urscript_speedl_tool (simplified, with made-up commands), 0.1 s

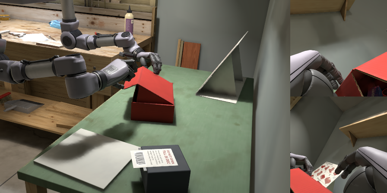R -47 345 975, 48 58 66, 50 -80 34, 59, tips 15 10 124, 24 84 126, 5 84 126, -11 40 66, -27 37 60. L 57 400 1205, 29 67 -69, -58 69 43, 23, tips 15 -28 125, 22 -66 126, 5 -66 126, -11 -40 66, -27 -38 59. Base. Camera 515, 2 39 92, 100 -5 0

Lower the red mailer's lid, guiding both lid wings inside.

right: speedl(in_tool([0.070, 0.032, 0.049, -0.03, -0.08, -0.10]), a=5)
right: rq_move(97)
right: set_thumb([0.000, 0.000, 0.000])
right: set_index([0.000, 0.000, 0.000])
right: set_middle([0.000, 0.000, 0.000])
right: set_ring([0.000, 0.000, 0.000])
right: set_little([0.000, 0.000, 0.000])
left: speedl(in_tool([-0.002, -0.008, -0.007, 0.00, 0.00, 0.00]), a=5)
left: rq_move(199)
left: set_thumb([0.000, 0.000, 0.000])
left: set_index([0.000, 0.000, 0.000])
left: set_middle([0.000, 0.000, 0.000])
left: set_ring([0.000, 0.000, 0.000])
left: set_little([0.000, 0.000, 0.000])
set_base([0.000, 0.000, 0.00])
